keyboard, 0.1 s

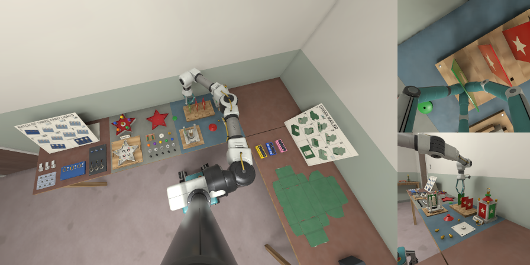R -89 1002 662, 0 100 0, 71 0 -70, 0, tips 0 -4 198, 7 4 199, -4 2 199. Base. Camera 1141, 0 93 36, 100 0 0

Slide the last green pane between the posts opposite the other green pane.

> d2 r21 s10 z22
